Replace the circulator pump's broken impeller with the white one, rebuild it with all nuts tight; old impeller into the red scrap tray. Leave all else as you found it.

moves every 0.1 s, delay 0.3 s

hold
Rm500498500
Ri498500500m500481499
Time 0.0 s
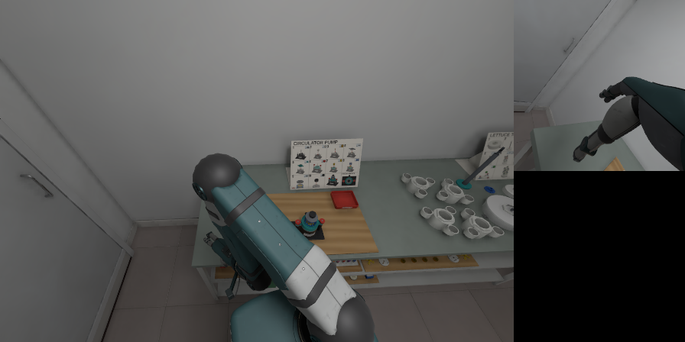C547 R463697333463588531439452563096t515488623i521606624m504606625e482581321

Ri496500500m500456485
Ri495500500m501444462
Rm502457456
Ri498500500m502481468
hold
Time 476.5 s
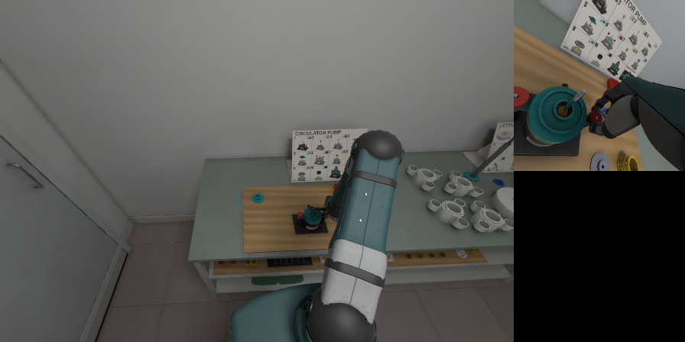C547 R581718388500600500537500593009t510530625i521562626m506545576e566580340

Rt501496499i499504500
Rt499495500i500505500
Rt494497500i504503500
Rt488501500i511499500
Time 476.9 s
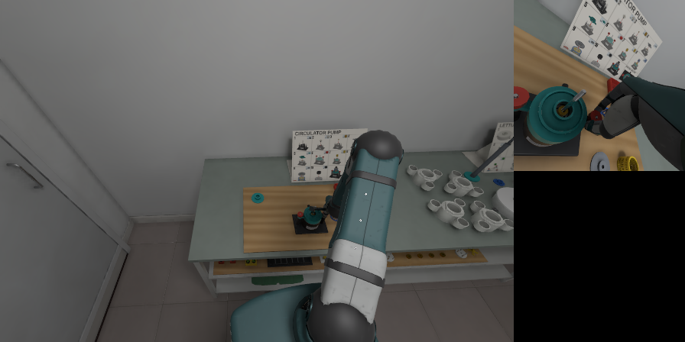C547 R581718388500600500537500593012t517528625i515565626m506545576e566580340

Rt484506500i515494500
Rt486508500i513492500
Rt495510500i504491499
Rt506513499i496487497
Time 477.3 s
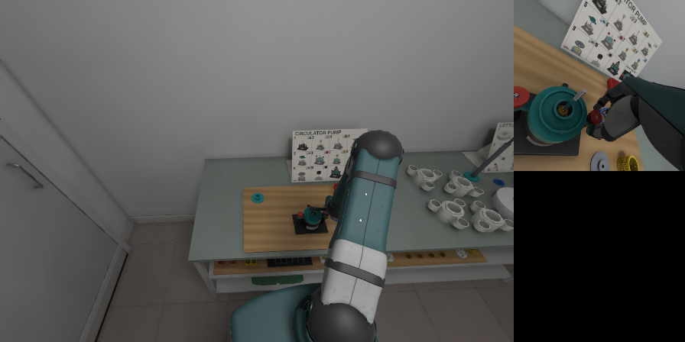C547 R581718388500600500537500593016t509525625i522567626m506545576e566580340

Rt513516497i492484495
Rt515510498i493488496
hold
Rt514510498i493488495
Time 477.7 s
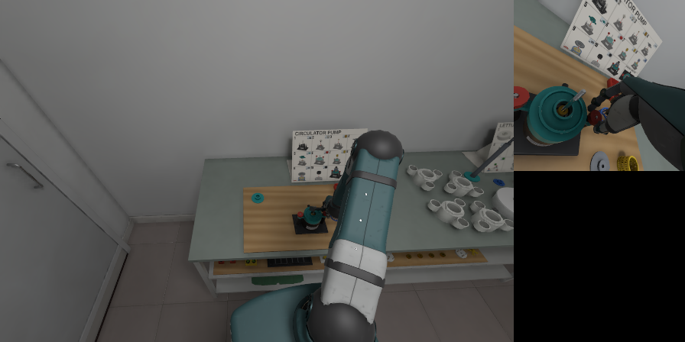C547 R581718388500600500537500593001t501535625i529557625m506545576e566580340

Rt513512497i493488495
Rt514513496i493487494
Rt514515495
Rt514516494i495485494
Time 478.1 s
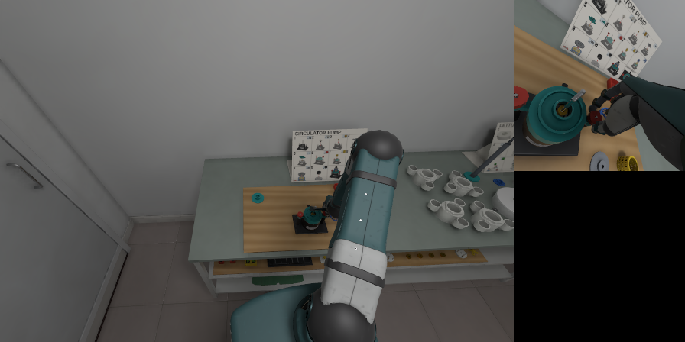C547 R581718388500600500537500593005t505532625i526559626m506545576e566580340

Ri496484494
Rt511518494
Rt503500500i497501500
Rt500497500i498503500
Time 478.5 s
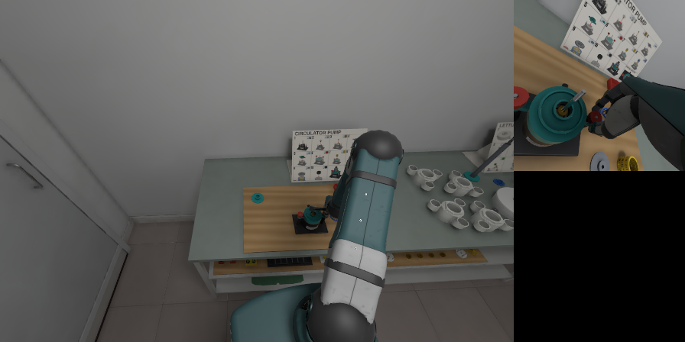C547 R581718388500600500537500593010t512529625i519563626m506545576e566580340

Rt499495500i499505500
Rt496497499i502503499
Rt490499500i508501500
Rt485504500i514496500
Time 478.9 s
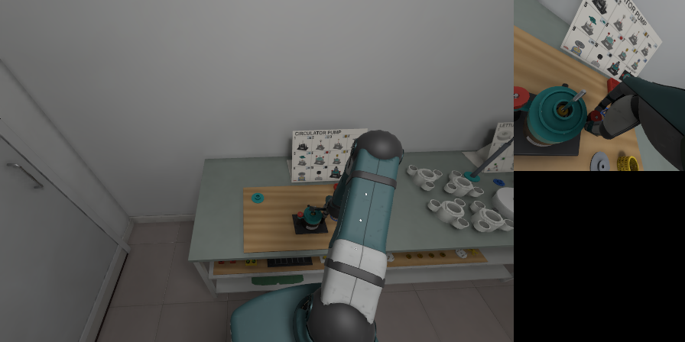C547 R581718388500600500537500593013t517527625i515566626m506545576e566580340

Rt485507500i515493500
Rt492509499i509491499
Rt502512499i499489498
Rt510515498i492485496
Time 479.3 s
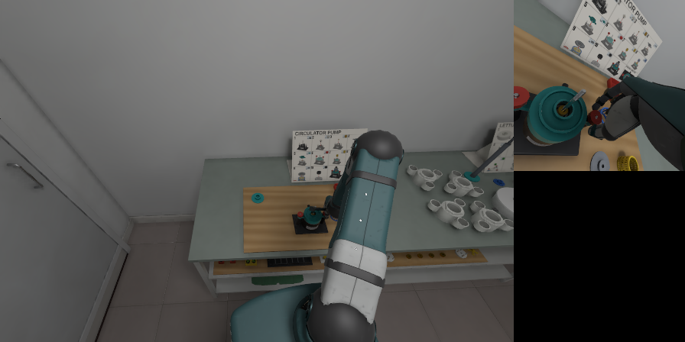C547 R581718388500600500537500593014t505527625i525566626m506545576e566580340

Rt512515498i491484495
Rt514510499i494488496
Rt514510498i494488495
Rt515511497
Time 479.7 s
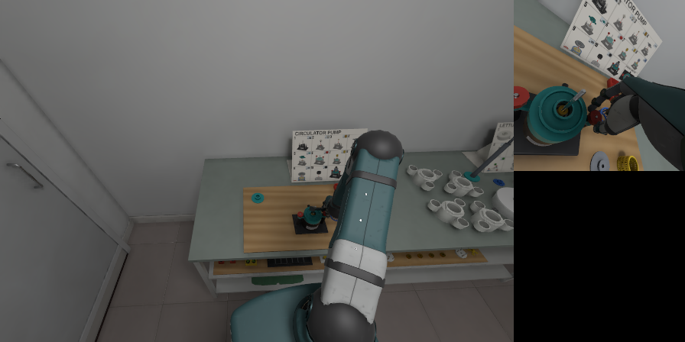C547 R581718388500600500537500593002t502535624i528558626m506545576e566580340

Rt514513496i493488494
Rt514514495i493487494
Rt514515495i493486494
Rt513517494
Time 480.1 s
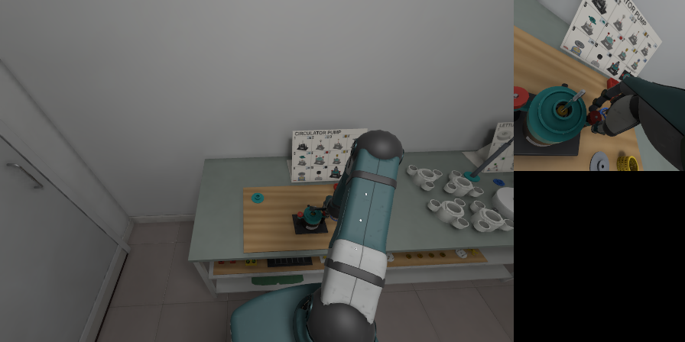C547 R581718388500600500537500593005t505532625i526559626m506545576e566580340

Rt511518494i497483494
Rt509519494i500483495
Rt501498499i498502500
Rt499495500i499505500
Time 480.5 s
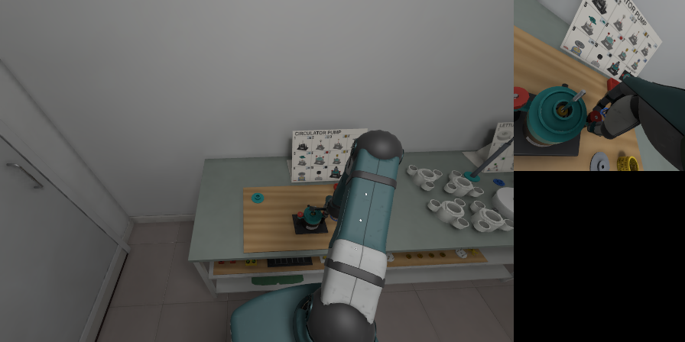C547 R581718388500600500537500593010t514529625i518563626m506545576e566580340

Rt497495500i500504500
Rt493498500i506502500
Rt487502500i512498500
Rt484506500i515494500
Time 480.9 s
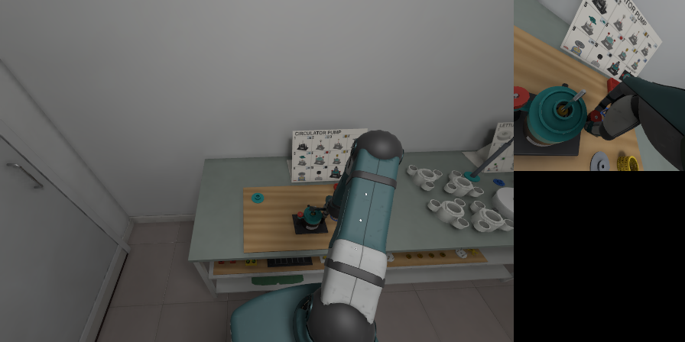C547 R581718388500600500537500593014t517527624i515567626m506545576e566580340

Rt488508500i511492500
Rt497510499i503490498
Rt508514498i495486496
Rt512516497i491484494
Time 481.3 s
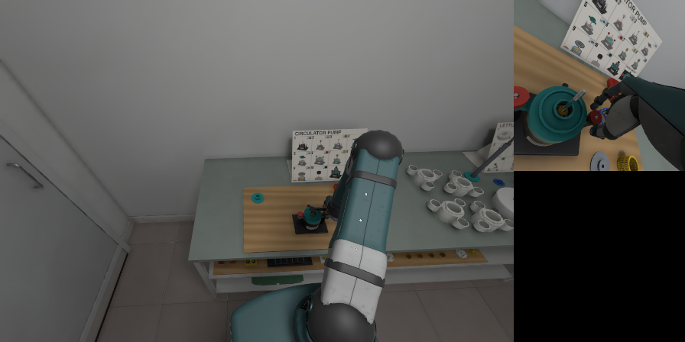C547 R581718388500600500537500593011t503528625i528564626m506545576e566580340

Rt514510499i493488496
hold
Rt514511498i494488496
Rt514512497i493488495
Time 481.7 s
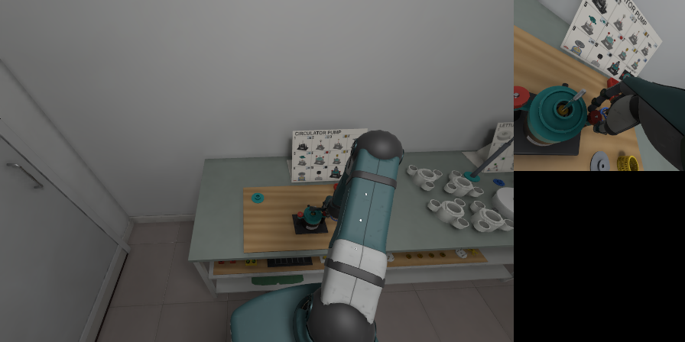C547 R581718388500600500537500593001t502535624i528558625m506545576e566580340

Rt514514495i493487494
Ri493486494
Rt512517494
Rt511518494i496484494
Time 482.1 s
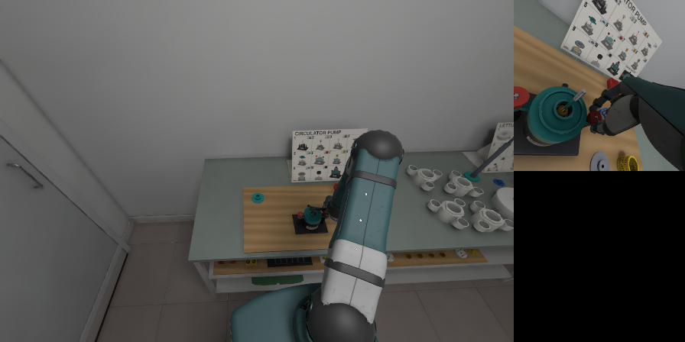C547 R581718388500600500537500593006t507531625i525560626m506545576e566580340

hold
Rt502500499i497501500
Rt500496499i498504500
Rt498495499i498505499
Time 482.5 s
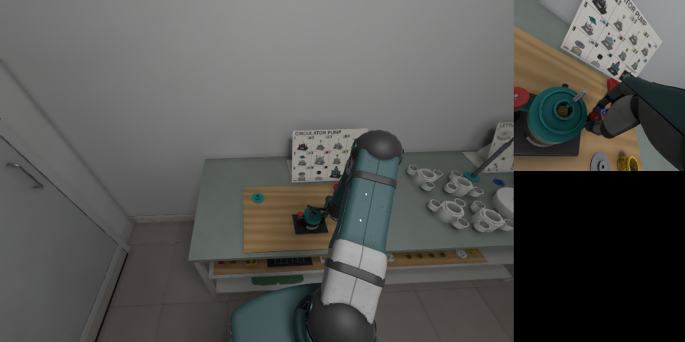C547 R581718388500600500537500593010t516529625i517563626m506545576e566580340

Rt495497500i503503500
Rt489500500i510500500
Rt484505500i514496500
Rt485508500i513493500
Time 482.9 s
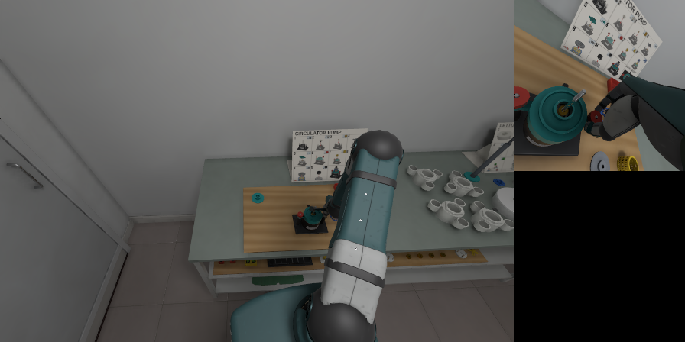C547 R581718388500600500537500593015t517526624i515567626m506545576e566580340

Rt493509500i506491499
Rt504512499i498488498
Rt512516498i493484496
Rt515511499i493487496
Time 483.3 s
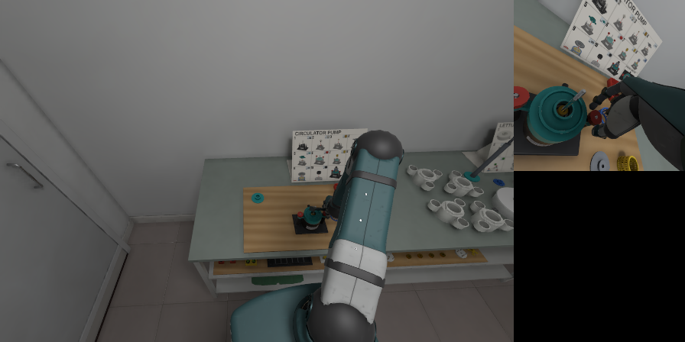C547 R581718388500600500537500593009t500530624i530563626m506545576e566580340

hold
Rt514510498i493488495
Rt514512497
Rt514513496i493488494
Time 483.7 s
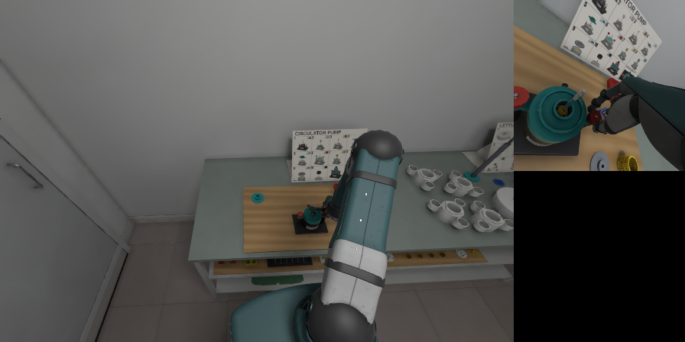C547 R582718388500600500537500593002t503534625i529558626m506545576e566580340

Rt514514495i493487494
Rt514515494i493486494
Rt513517494
Ri497483494
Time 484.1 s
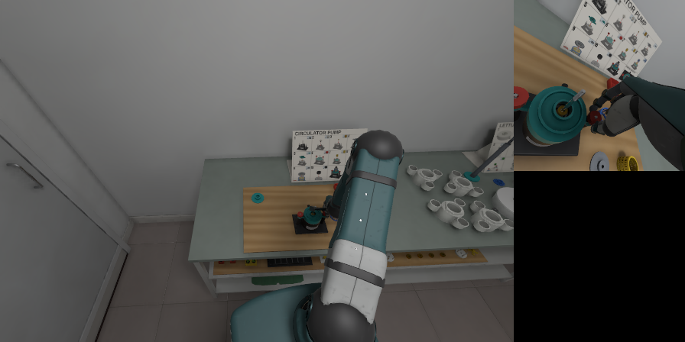C547 R581718388500600500537500593006t506531625i525560626m506545576e566580340

Rt505500500i497501500
Rt502498500i498503500
Rt501496500i500505500
Rt498497499i501503499
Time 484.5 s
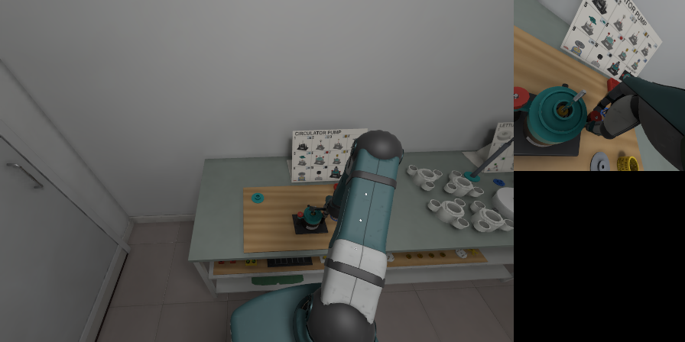C547 R581718388500600500537500593010t516529625i516563626m506545576e566580340

Rt492498499i507501499
Rt486503500i513497500
Rt484507500i514493500
Rt490508500i510492500
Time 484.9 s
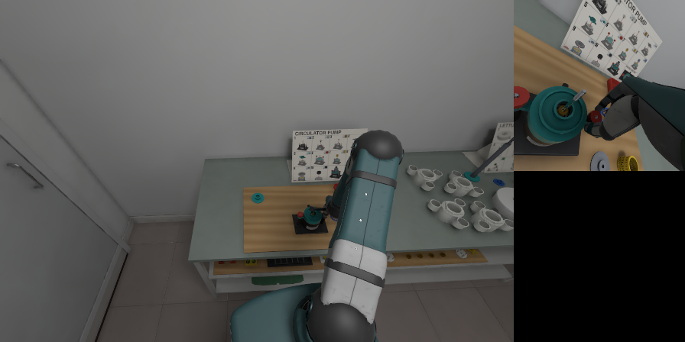C547 R581718388500600500537500593016t516525624i516568626m506545576e566580340

Rt500511500i501490499
Rt509514499i494486497
Rt512516497i491484495
Rt514510498i493488496
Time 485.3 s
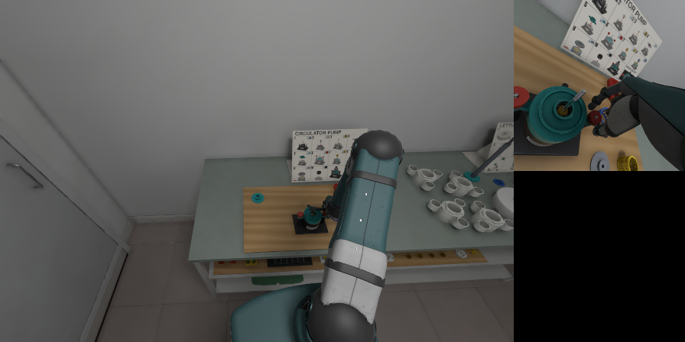C547 R581718388500600500537500593006t500531624i531561626m506545576e566580340

hold
Rt514511497i494488495
Rt514513496i494488494
Rt514514495i493487494
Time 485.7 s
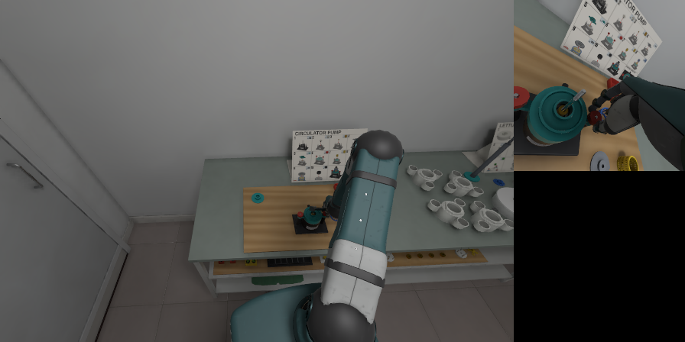C547 R581718388500600500537500593003t503534625i527558626m506545576e566580340

Rt514515495
Rt513516494i495485494
Rt511518494
hold
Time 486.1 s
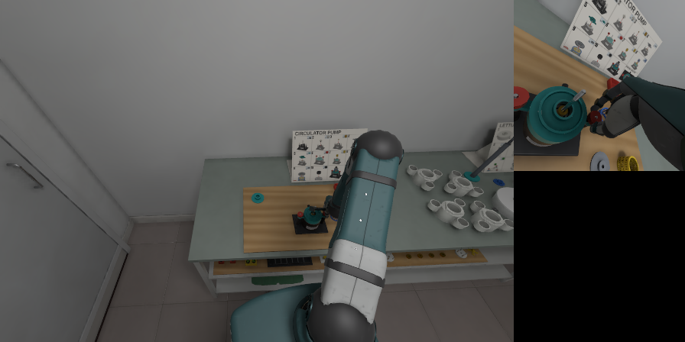C547 R581718388500600500537500593008t508530625i522562626m506545576e566580340

Rt502499500i498501500
Rt500496500i498504500
Rt499495500i499504500
Rt494497500i504502500
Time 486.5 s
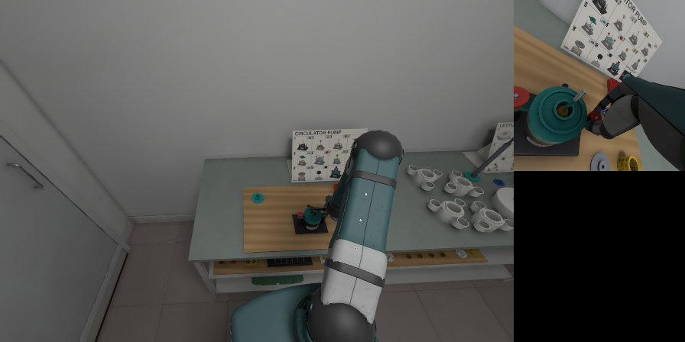C547 R581718388500600500537500593010t517529624i516564626m506545576e566580340

Rt488501500i511499500
Rt484506500i515495500
Rt487508500i513493500
Rt496510499i505491499
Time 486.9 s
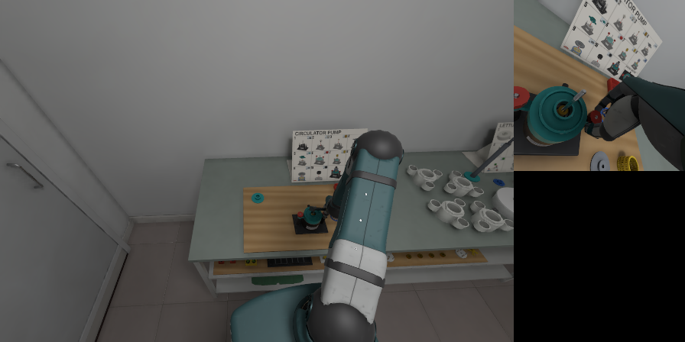C547 R581718388500600500537500593016t514525625i517567626m506545576e566580340

Rt506513498i496487497
Rt512516498i491484495
Rt514510499
Rt514510499i494488496
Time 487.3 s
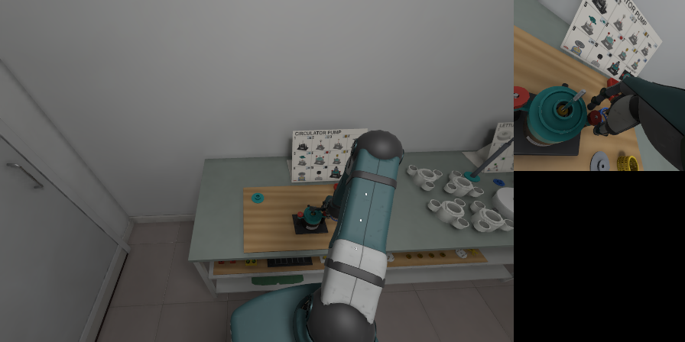C547 R581718388500600500537500593004t500533624i531559626m506545576e566580340

Rt514511497i494488495
Rt514512496
Rt514513495i493487494
Rt514515495
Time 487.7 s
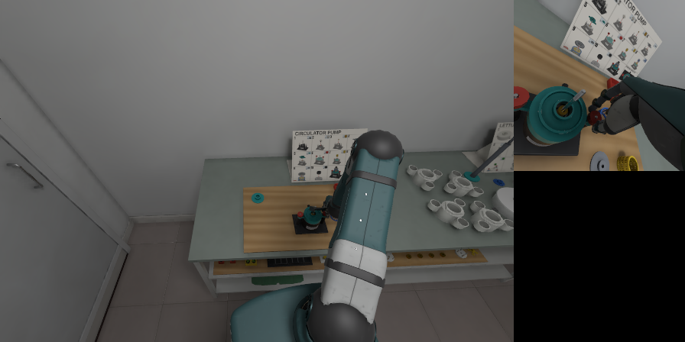C547 R581718388500600500537500593003t504533625i527558626m506545576e566580340

Ri494486494
Rt512517494i495484494
Rt511518494
Rt505500500i497501500
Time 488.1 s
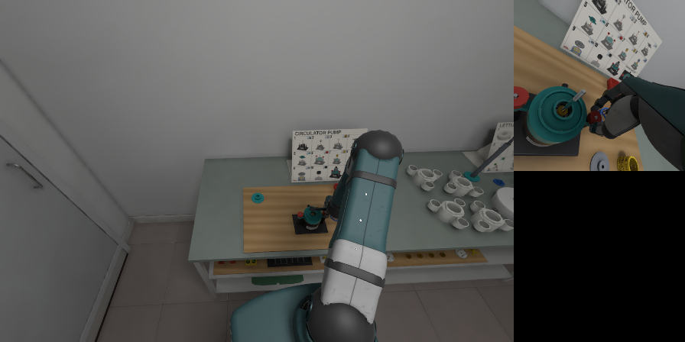C547 R581718388500600500537500593008t509530625i522562626m506545576e566580340

Rt503497500i499503500
Rt500496500i499505500
Rt497497499i502503499
Rt490499499i508500499
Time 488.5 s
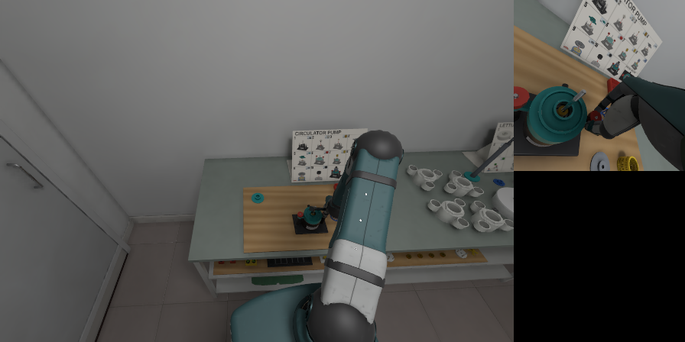C547 R581718388500600500537500593012t517528625i515565626m506545576e566580340

Rt485504500i514496500
Rt484507500i514493500
Rt491509500i508492500
Rt502512499i500489498
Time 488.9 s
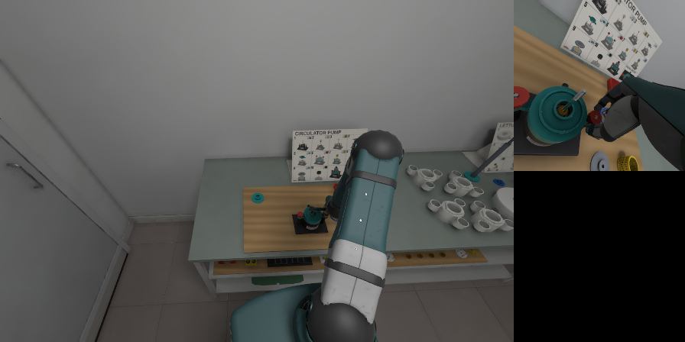C547 R581718388500600500537500593016t511525624i520567625m506545576e566580340

Rt511515498i493485496
Rt513515497i492484495
Rt514510499i493488496
Rt514510498
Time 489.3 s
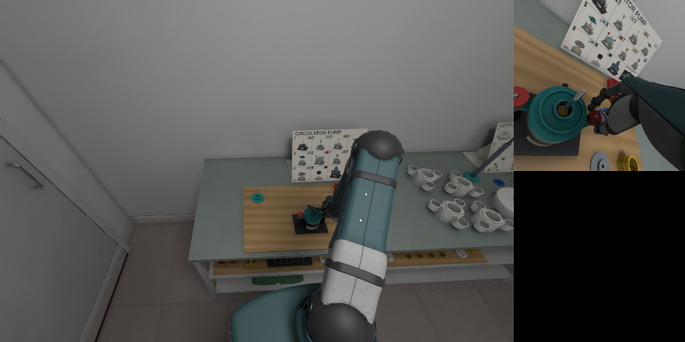C547 R581718388500600500537500593002t501535624i530558625m506545576e566580340

Ri493488495
Rt515512496i493488494
Rt515514495i493487494
Ri494486494
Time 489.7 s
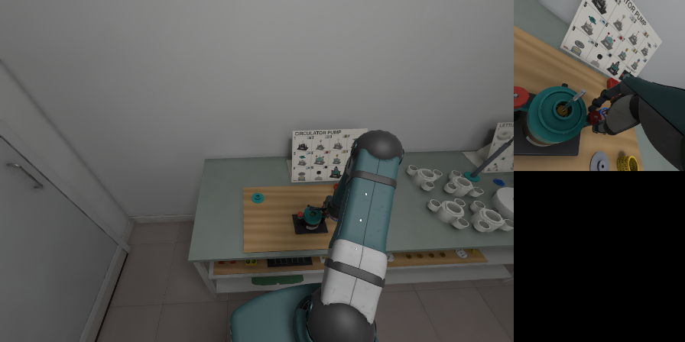C547 R581718388500600500537500593003t504533625i527558626m506545576e566580340

Rt513517494i495485494
Rt512518494
hold
Rt503513496i501487496
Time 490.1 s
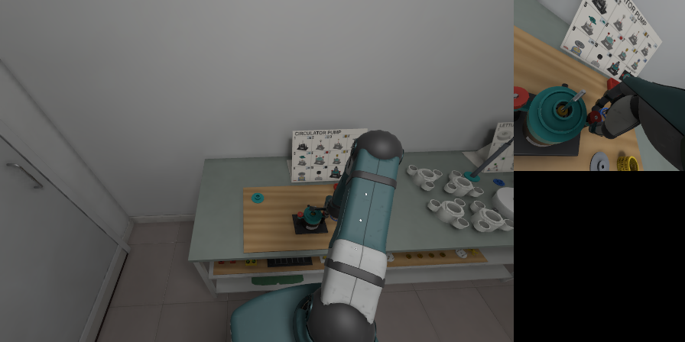C547 R581718388500600500537500593009t510529625i520562626m506545576e566580340

Rt500502499i500498499
Rt499495500i499505500
hold
Rt499496500
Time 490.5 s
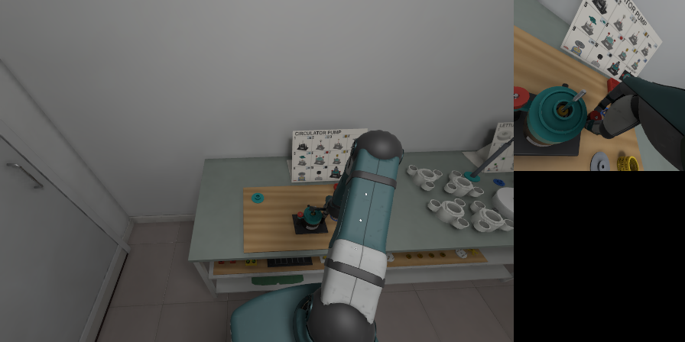C547 R581718388500600500537500593010t518529624i516564626m506545576e566580340

Rt498498500i500501500
hold
Rt501500500
Rt500501500m500499499
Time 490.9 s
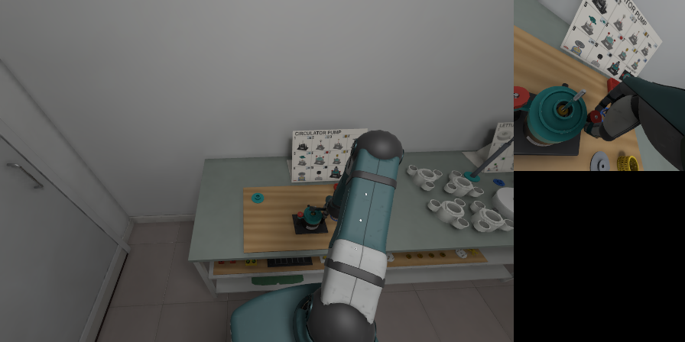C547 R581718388500600500537500593017t517525624i515568626m506545576e566580340

Rt499500500m500499498
Ri500501499
Rt499505500i500493500
Ri500494500
Rt500505500
Rt500502500i501495499
Rt501508498i502490497m500500498
Rt501514496i502484495m500500497
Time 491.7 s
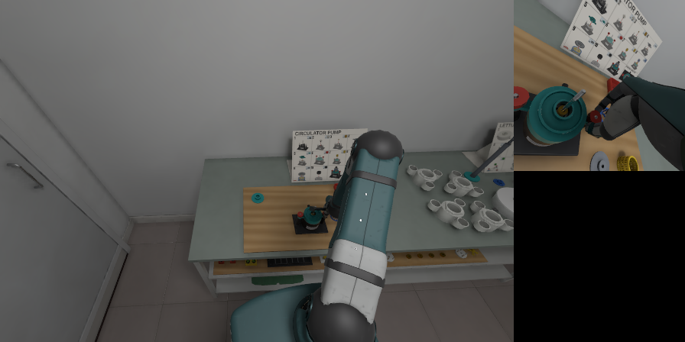C547 R581718388500600500537500593012t515527625i515565626m507544575e566580340

Rt501516495i502482494m500500497
Rt501517495m500500497
Ri503482494m500500497
Rt501513496i503485495m500500497
Rt500512497i502486496m500500497
Rt500510497i502488496m500500497
Rt500507499i501491498m500500497
Rt500508498i501490497m500500497
Rt500509498i501489497m500500497
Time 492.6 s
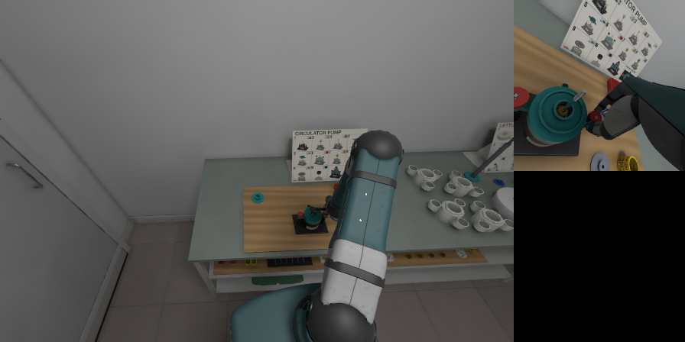C547 R581718388500600500537500593010t516529624i516564626m507544569e566580340

hold
Rt501511497i502488497m500501498
Rt501512497i502487496
Rt501514497i502485496
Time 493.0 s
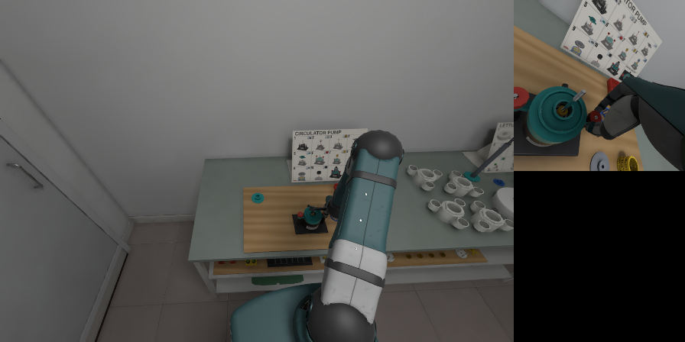C547 R581718388500600500537500593011t515528625i515564626m507544564e566580340

hold
Rt501515496i503484495
Rt501516495i503482494
hold
Rt501510497i501490497m500500501
Rt500497500i500504500m500500502
Rt498495500i501505500m500500503
Rt493497500i506503500m500500503
Rt488501500i512499500
Rt485506500i514494500m500500502
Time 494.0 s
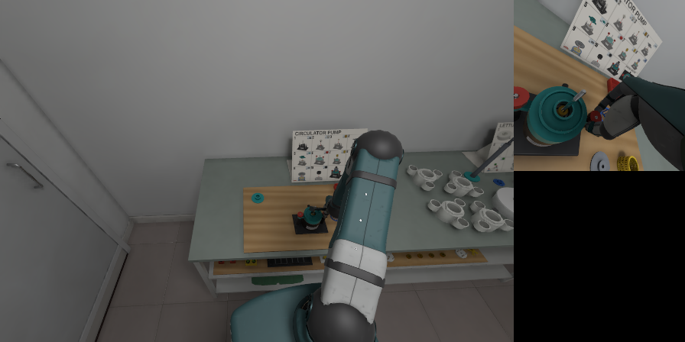C547 R581718388500600500537500593013t516527624i515566626m507545564e566580340

Rt489508500i510493500
Rt498510500i502490499m500500502
Rt508514499i495486497
Rt513516498i492483495
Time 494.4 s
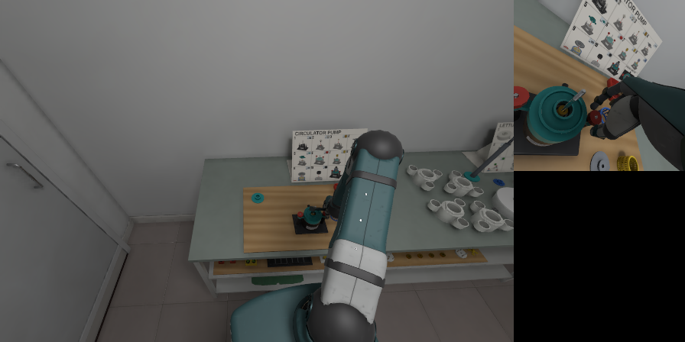C547 R581718388500600500537500593012t502528625i529565626m507545567e566580340

Rt514510499i493488496
Rt514510499
Rt514510498i493488495m500500501
Rt514512497
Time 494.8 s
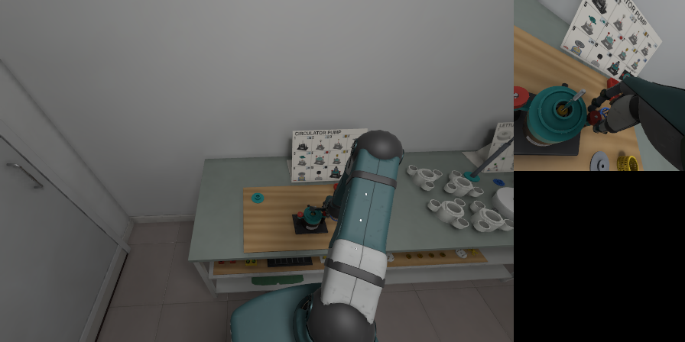C547 R581718388500600500537500593001t502535625i529557626m507545569e566580340

Rt514514495i494487494
Rt514515495i494486494
Rt514516495
Rt513517494i496484494
